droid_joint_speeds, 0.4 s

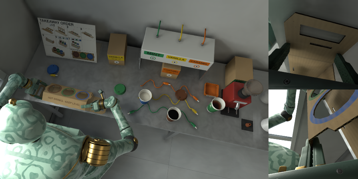R joints 18 28 -39 98 -94 81 -47, 318 -7 98, -27 95 -17, 49 -1 -87, 2. L joints 10 48 -11 94 109 -103 -50, 385 332 18, -1 -50 -87, 100 -3 0, 94. Torso joints 371. Base. Camera 45 -398 1277, 37 6 -93, 20 -98 1

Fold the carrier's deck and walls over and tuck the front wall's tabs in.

[-0.08, 0.05, -0.02, 0.13, -0.21, -0.29, -0.61, 1.00, 0.00, 0.00, 0.00, 0.00, 0.00, 0.00, 0.00, 0.15, 0.000, 0.000, 0.000, 0.000]
